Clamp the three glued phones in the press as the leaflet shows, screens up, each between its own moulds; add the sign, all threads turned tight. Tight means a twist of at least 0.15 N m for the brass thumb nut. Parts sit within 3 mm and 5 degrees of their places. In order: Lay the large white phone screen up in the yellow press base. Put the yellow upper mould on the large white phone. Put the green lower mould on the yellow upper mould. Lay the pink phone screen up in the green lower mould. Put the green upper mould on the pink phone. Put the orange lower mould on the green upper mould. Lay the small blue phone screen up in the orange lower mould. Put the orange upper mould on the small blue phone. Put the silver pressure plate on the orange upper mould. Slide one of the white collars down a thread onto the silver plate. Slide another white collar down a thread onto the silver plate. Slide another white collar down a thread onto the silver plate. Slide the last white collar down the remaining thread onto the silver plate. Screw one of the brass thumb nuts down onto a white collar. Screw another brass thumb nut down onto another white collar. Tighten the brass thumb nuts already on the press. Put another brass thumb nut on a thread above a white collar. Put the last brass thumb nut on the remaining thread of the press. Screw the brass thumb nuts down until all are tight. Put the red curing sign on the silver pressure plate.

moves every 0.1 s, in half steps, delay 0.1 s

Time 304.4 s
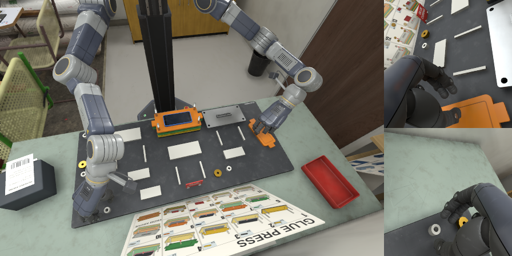C558 R441652270500600500442500418030t515524624i523570625m506570626r490541566l479539560e413601359 L578650346499600499577501563018t515471625i524438626m506436625r490460566l479461559e584610434

Lt500495500i500506500m500505500
Lt500495500i500506500m500505500
Lt500495500i500506500m500505500
Lt500503500i500496500m500496500
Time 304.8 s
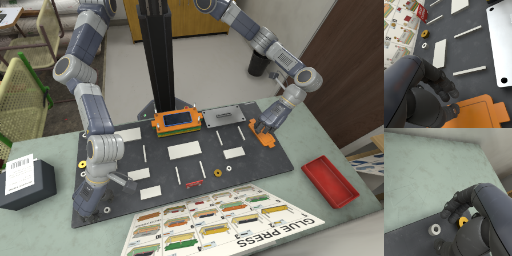C558 R441652270500600500442500418030t515524624i523570625m506570626r490541566l479539560e413601359 L578650346499600499577501563005t515464625i524445626m506442626r490460566l479461559e584610434

L505494503500506500500t500513500i500482501m500486500
L513490504500516500500t500521500i501476500m500479500
L521498503500524500500t500525500i500473499m500479500
L523510503500528500500t500521500i500479499m500480500
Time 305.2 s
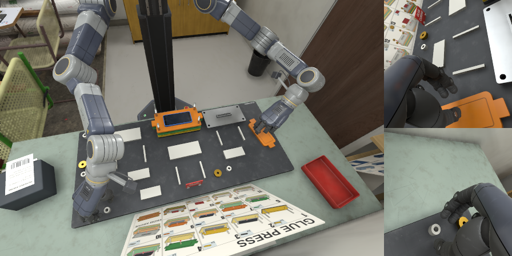C558 R441652270500600500442500418030t515524624i523570625m506570626r490541566l479539560e413601359 L579649346499600500581501559028t515475625i524431627m506431626r490460566l479461559e584608433

L517512504500524500500
L510508503500516500500i500495499
L505504503500508500500
hold
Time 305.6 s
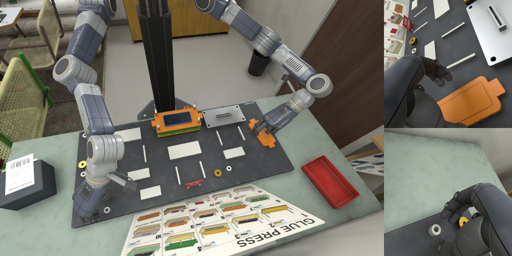C558 R441652270500600500442500418030t515524624i523570625m506570626r490541566l479539560e413601359 L583652347499600500590501544069t515495625i524411626m506411626r490460566l479461559e583605426

hold
hold
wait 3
L498512502
L498526502
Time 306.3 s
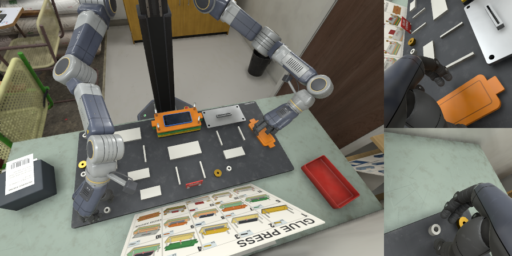C558 R441652270500600500442500418030t515524624i523570625m506570626r490541566l479539560e413601359 L583652347499600500590501543070t515496625i524411625m506411626r490460566l479461559e583605426

L498530502
L498526500498500500500
L498514500
L498502502
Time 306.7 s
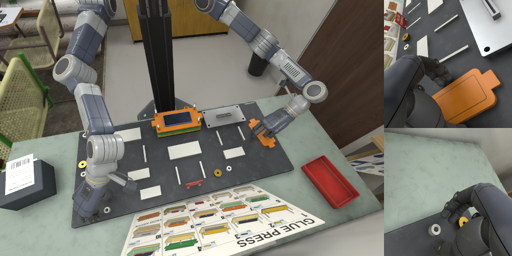C558 R441652270500600500442500418030t515524624i523570625m506570626r490541566l479539560e413601359 L584658346499600499590502543070t515496625i524411625m506411626r490460566l479461559e581608426

hold
Lt500500499
Lt500498499i500505500m500504499
L498500502t500496500i500506501m500505500
L498498502t500494500i500506500
Lt500493500m500504500
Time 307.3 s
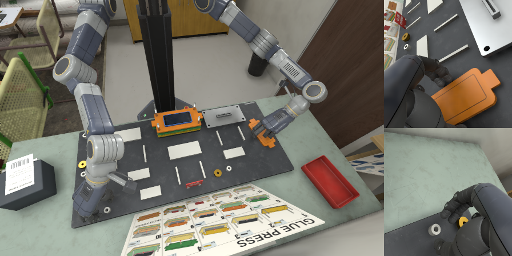C558 R441652270500600500442500418030t515524624i523570625m506570626r490541566l479539560e413601359 L584658347499600499590501543066t515496624i524415625m506414625r490460566l479461559e581608426

hold
Li499502500r500500499
Lt500492500i499504500m500503499r500500497l500500498
hold
Lt500491500i500504500m500504500r500500497l501500497
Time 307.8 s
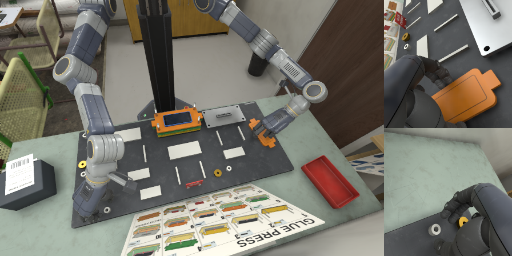C558 R441652270500600500442500418030t515524624i523570625m506570626r490541566l479539560e413601359 L584658347499600499590501543059t515492624i523418625m506417625r490460565l479461559e581608426

L498498502i500504500r500500497
Lr500500497l500500498
L498498502500498500500t500492500r500500497l500500498
L501498504500490500500t500493500r500499498l500499498
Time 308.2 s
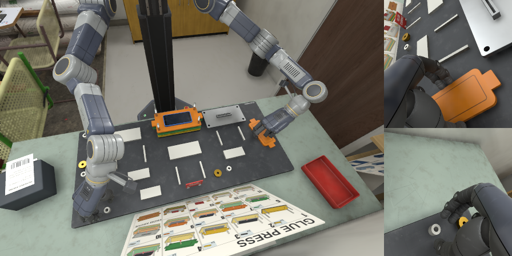C558 R441652270500600500442500418030t515524624i523570625m506570626r490541566l479539560e413601359 L584658347499600499590502543058t515491624i524418625m506418625r490460561l479460555e581608426

L505498503500480500500t500494500i500503500
L509498505500472500500t501495500m500503499e508510527
L511498507500466500500e511510535
L511498507500464500500m500502500r500499501l500500501
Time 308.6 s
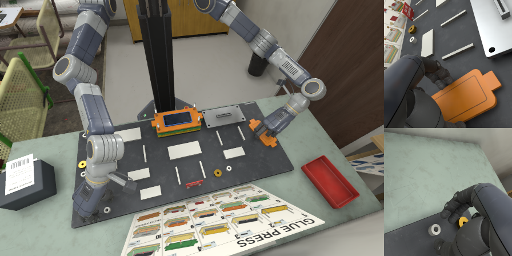C558 R441652270500600500442500418030t515524624i523570625m506570626r490541566l479539560e413601359 L585658347499600499584501555058t514491624i524418625m506418625r490459559l479459554e583610430

L509498505498464500500
L508498503498464500500t501494500
L509498505500466500500m500503499
L509498505500466500500
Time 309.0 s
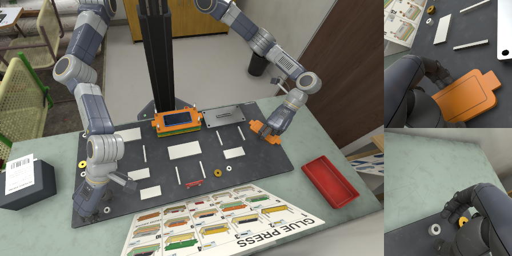C558 R441652270500600500442500418030t515524624i523570625m506570626r490541566l479539560e413601359 L587658348499600499565502576058t515491624i524418625m506418626r490458560l479459554e584614439

L511498505500464500500
L511500505500464500500
L509500505500464498500e501506524
L509500505500464498500e501504524
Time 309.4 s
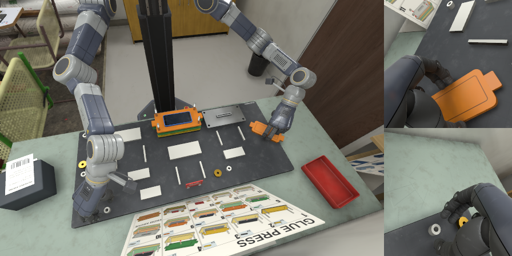C558 R441652270500600500442500418030t515524624i523570625m506570626r490541566l479539560e413601359 L590658348499600498542502591058t515491624i524419625m506418625r490458560l479459555e583617445

L511500507500466500500
L511500505500466500500
L511500505500464500500t501496500
L509500505500464500500
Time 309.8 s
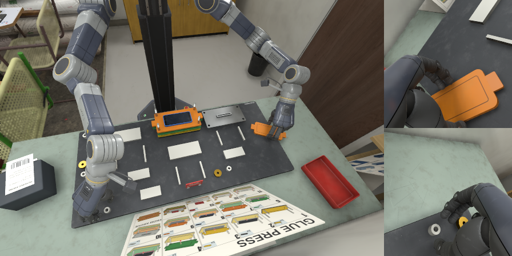C558 R441652270500600500442500418030t515524624i523570625m506570626r490541566l479539560e413600359 L593658349500600498517502599057t515491624i524419625m506418625r490458560l479459555e583618450

L509500505500464500500i500502500m500502500r499501500
L511500505500464500500e501502506
L511500505500466502500r500500501l500501501
L515502506501474506500
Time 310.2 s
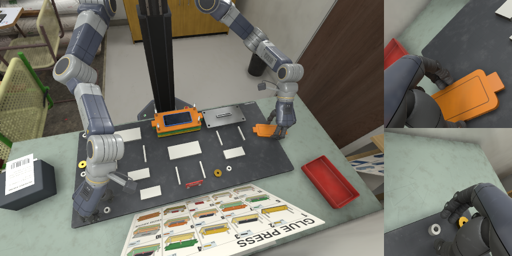C558 R441652270500600500442500418030t515524624i523570625m506570626r490541566l479539560e413601359 L595658349500600498489502599057t515491624i524419625m507418625r490459560l478459555e583620453

L519504507499482510500r500500501
L521506509499490510500t500498500l501500501
L519506509499496510500t499499500r500500501
L517506508499500508500m500501501r500500502l501500501
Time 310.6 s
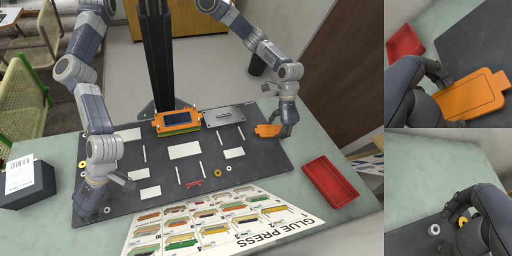C558 R440652270500600500442500418030t515524624i523570625m506570626r490541566l479539560e413601359 L598658350495600496474502597055t516489624i524420625m507419625r490459561l478460556e582621454

L517506508m500500501l500500501
L511504507500500502500i499501500l500500501
Lr500501501l500500501
hold
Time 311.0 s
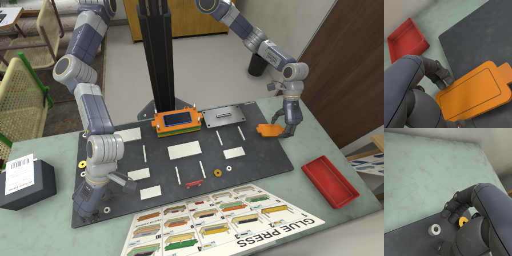C558 R441652270500600500442500418030t515524624i523570625m506570626r490541566l479539560e413601359 L602658351491599495474502596055t515489624i524419625m507419625r490459563l479460557e582621454

Ll500500501
Lt500501500i500501500r500500501
Lt500502500i500499500m500498500
Lt500504500i500495500m500495500r500500501l501500501
L498500502t500505500i500493500m500493500r500500501
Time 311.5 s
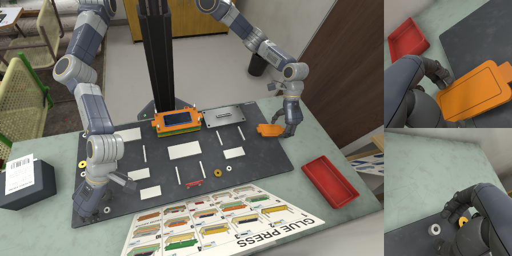C558 R441652270500600500442500418030t515524624i523570625m506570626r490541566l479539560e413601359 L602658351491599495473502596057t515490624i524418625m507418625r490460565l478460558e582621454

Li500494500m500494500r500500501
Li500497500
hold
hold
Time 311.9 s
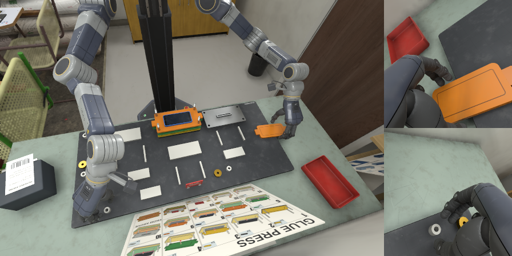C558 R441652270500600500442500418030t515524624i523570625m506570626r490541566l479539560e413601359 L602659351491599496474502596068t515495624i524411626m507411625r490460566l479460559e582621454

hold
hold
hold
L496498501
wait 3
L496498499501502494500
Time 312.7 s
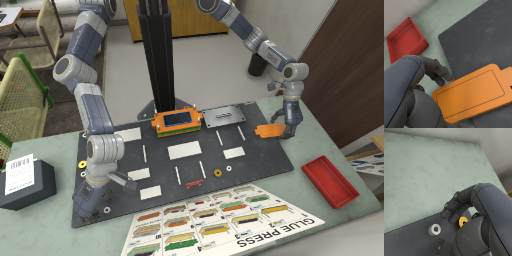C558 R441652270500600500442500418030t515524624i523570625m506570626r490541566l479539560e413601359 L602658351491599496474502596068t515495624i524411626m507411625r490460566l479460559e582621454

L493498495502504486500
L493500495502504486500
L496502499503504490500
L498502500
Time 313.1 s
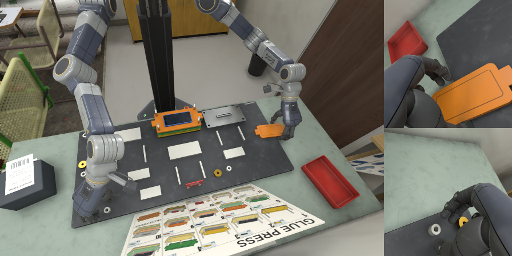C558 R441652270500600500442500418030t515524624i523570625m506570626r490541566l479539560e413601359 L601659350499600497476502597068t515495624i524411626m507411625r490460566l479460559e582621453

hold
hold
Lt500495500i500504500m500504500
Li500505500m500505500
Lt500495500m500505500
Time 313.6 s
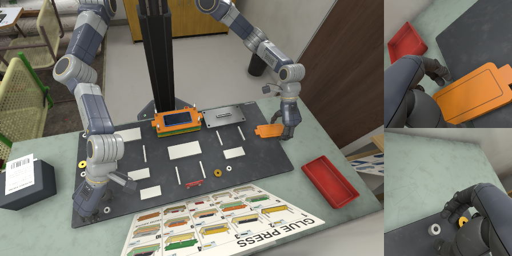C558 R441652270500600500442500418030t515524624i523570625m506570626r490541566l479539560e413601359 L601659350500600497477503597067t515494624i524411625m507412625r490460566l479460559e582620453

L498500502t500495500i500505500m500505500
Lt500501500i500505500m499500500
Lt500501500i500505500
Li500505500
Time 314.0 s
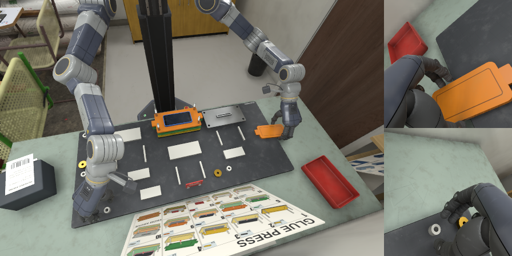C558 R441652270500600500442500418030t515524624i523570625m506570626r490541566l479539560e413601359 L601659350500600497477503597062t515492624i524414625m506415626r490460566l479460559e582621453

Li500505500
Li500505500
Lt500497500i500502500m500502500
Lt500491500i499504500m500504499r500500499l500500499
Lt501487499i499506500m500507499r500500497l500500497
Lt501487499i499507500
Lt500488499i499509500m500509499r500500497
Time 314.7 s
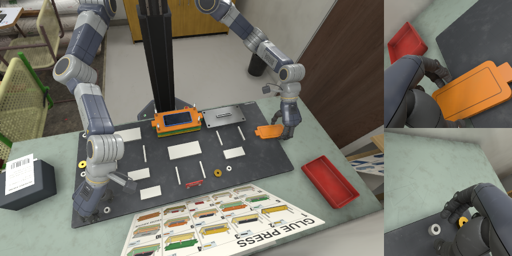C558 R441652270500600500442500418030t515524624i523570625m506570626r490541566l479539560e413601359 L601659350500600497477503597058t515489624i524415625m506415625r490460564l479460557e582621453

Lr500500497l501499498
Ll501499498
Lr500500497l500500498
Ll500500498
L501500504t499488499r500499497l500500498
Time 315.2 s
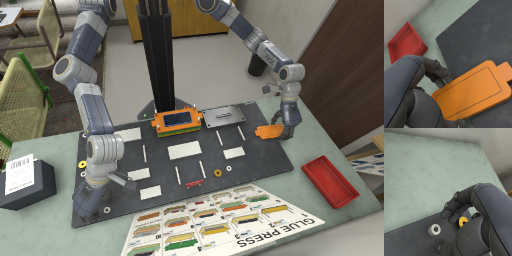C558 R441652270500600500442500418030t515524624i523570625m506570626r490541566l479539560e413601359 L601659350500600497477503597058t516489624i524416625m506415625r490460560l479460554e582621453

L509502507500496502500
L518502510501494504500l500499498
L519502507499496508500r499499499e504492499
L519502505497498510500
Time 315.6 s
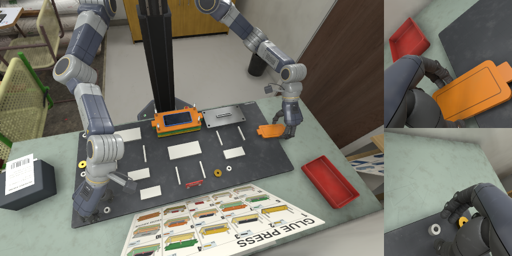C558 R441652270500600500442500418030t515524624i523570625m506570626r490541566l479539560e413601359 L603659351498600497475502597057t515489624i523417626m506416625r490459557l479459552e582621453

L519502507497500508500
L517500508499500504500t500487499i500506500r500499499
L511500505
hold
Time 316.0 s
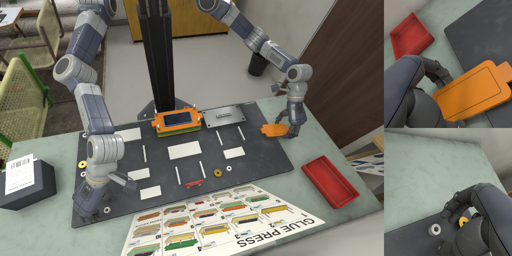C558 R441652270500600500442500418030t515524624i523570625m506570626r490541566l479539560e413601359 L607660352492600496474502597057t515489624i524417626m506416625r490458556l478459551e583620454

L498498500498500500500
hold
hold
L498496502t501490499i500504499m500506499
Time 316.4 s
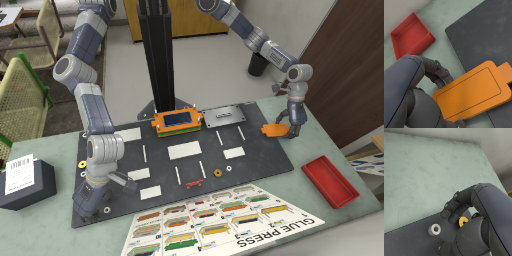C558 R441652270500600500442500418030t515524624i523570625m506570626r490541566l479539560e413601359 L608660352492600495474503597057t514489624i524417626m506416625r490458556l478459551e583620454

Lt500497500i500501500m500502500
Lt500501500i500499500m500499500
Lt500502500i500498500m500498500
Lt500503500i500497500m500497500
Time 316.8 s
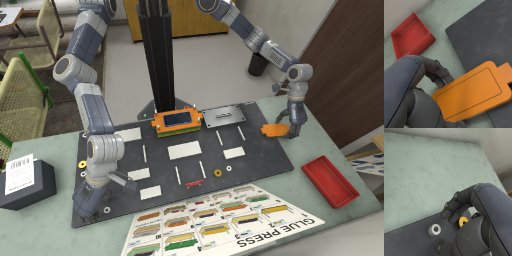C558 R441652270500600500442500418030t515524624i523570625m506570626r490541566l479539560e413601359 L608660352492600495474503597060t514491624i524416626m506415626r490458556l478459551e583620454

L496496501t500504500i500496500m500496500
L488496498t500504500i500496500r500500503l500500503
L477496495500500502500r500501504l500501503
L471498494r500500505l501502506
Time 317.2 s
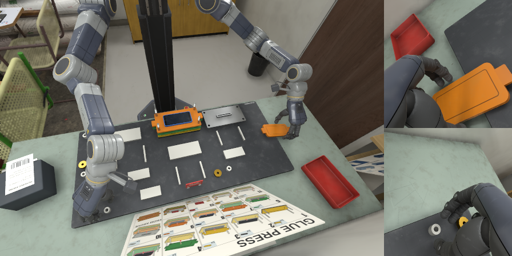C558 R441652270500600500442500418030t515524624i523570625m506570626r490541566l479539560e413601359 L606660352492600495474503597069t514495624i524412625m506411626r490458558l478459552e583620454

L473496496r500500504
L484498498r500500503l500500503
L494498501r500500502l500500502
Lr500500502l500500502
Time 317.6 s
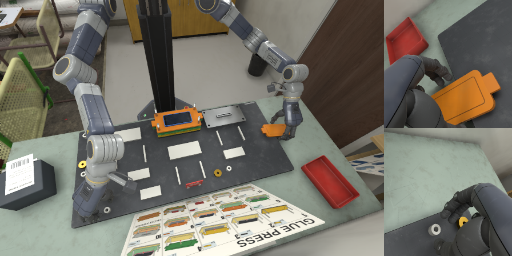C558 R441652270500600500442500418030t515524624i523570625m506570626r490541566l479539560e413601359 L602659350491599495474502597070t514496624i524411625m506411626r490458563l479460557e582621453

hold
Lt501496500i500504500m500504500r500502502
L498498502500504502500t501495500i500505500m500505500
L500498502498508502500t500495500i500505500m500505500r500501501
L500498502498510500500t500495500i500505500m500505500
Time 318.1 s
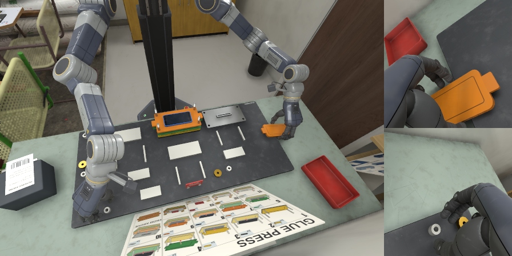C558 R441652270500600500442500418030t515524624i523570625m506570626r490541566l479539560e413601359 L602659351490599496476502597062t515492624i524415625m506415626r490460566l478461559e582621453

L498498502500508500500t500495500i500505500m500505500
Lt500499500i499500500m500501500
L498498502500502500500t500494500i499502500m500502499r500500499
Lt500488500i499504500m500504499r500500497l500500498
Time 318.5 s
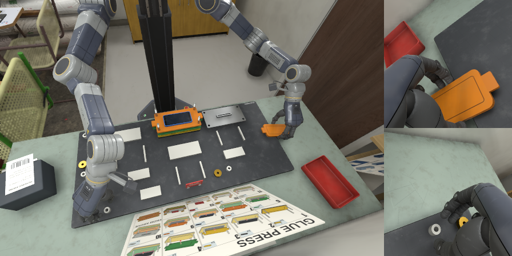C558 R441652270500600500442500418030t515524624i523570625m506570626r490541566l479539560e413601359 L602659351489599496481502598060t515492624i524417625m506417626r490460566l478461559e582621453

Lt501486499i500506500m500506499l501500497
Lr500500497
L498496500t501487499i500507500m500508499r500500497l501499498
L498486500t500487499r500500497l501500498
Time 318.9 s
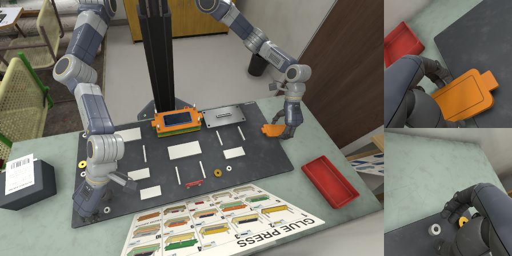C558 R441652270500600500442500418030t515524624i523570625m506570626r490541566l479539560e413601359 L602659351489599496481502598057t515490624i524417626m506417625r490460562l479460556e582621453

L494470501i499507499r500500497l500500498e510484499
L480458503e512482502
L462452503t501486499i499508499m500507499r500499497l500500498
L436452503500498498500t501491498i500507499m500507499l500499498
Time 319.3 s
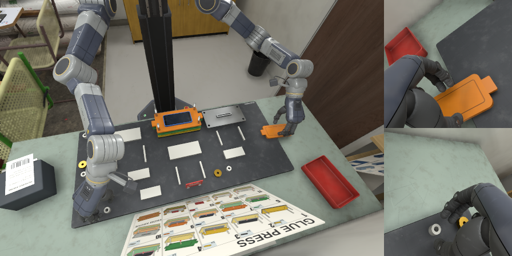C558 R441652270500600500442500418030t515524624i523570625m506570626r490541566l479539560e413601359 L599653351489599495481502598039t515478624i523424625m506424625r490460559l479460554e584618453

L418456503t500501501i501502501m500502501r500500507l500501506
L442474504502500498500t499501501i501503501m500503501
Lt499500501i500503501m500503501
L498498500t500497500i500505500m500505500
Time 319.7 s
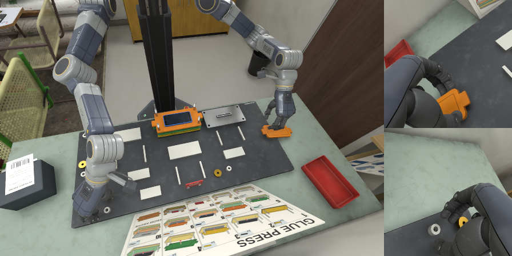C558 R440652270500600500442500418030t515524624i523570625m506570626r490541566l479539560e413601359 L587645351491600496480502598033t515476624i524429626m506428625r490460565l479461559e584618454

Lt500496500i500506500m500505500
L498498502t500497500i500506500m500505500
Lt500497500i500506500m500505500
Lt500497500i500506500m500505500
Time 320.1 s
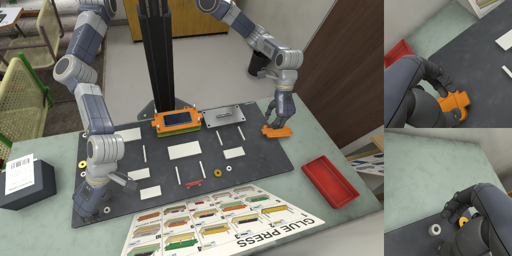C558 R441652270500600500442500418030t515524624i523570625m506570626r490541566l479539560e413601359 L587646351491600496480502598022t515472624i524436626m506435625r490460566l479461560e584618454

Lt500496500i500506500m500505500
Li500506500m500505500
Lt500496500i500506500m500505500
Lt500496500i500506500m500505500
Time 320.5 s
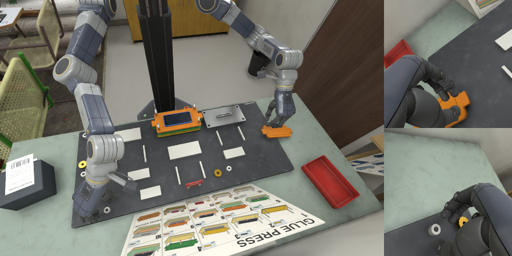C558 R441652270500600500442500418030t515524624i523570625m506570626r490541566l479539560e413601359 L587646351491600496480502598011t515468624i524443626m506441625r490460566l479461560e584618454

Lt500496500i500506499m500505500
Lt500496500m500505500
Lt499501500i500496500m500495500
L504502501t499511500i501484501m500485500
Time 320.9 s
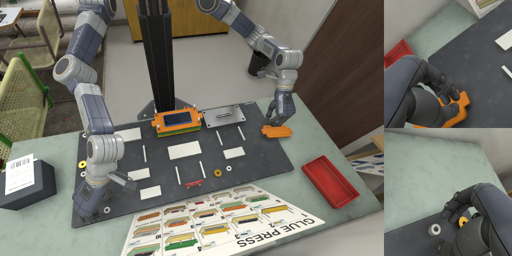C558 R441652270500600500442500418030t515524624i523570625m506570626r490541566l479539560e413601359 L587646351491600496480502598000t516464624i524450625m506447626r490460566l479461560e584618454

L510506501t500519500i502475500m500480500
L514506500498500502500t500525500i500473500m500479500
L514506500t500522500i499477500m500478500
L514508500i498486500
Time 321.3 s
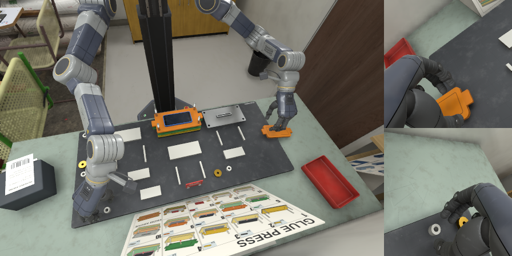C558 R441652270500600500442500418030t515524624i523570625m506570626r490541566l479539560e413601359 L589647351490599495480503598049t515486625i525421626m506423626r490460566l479461560e584618454

L514508500
L512506502500500502500
L512506502
L514508500
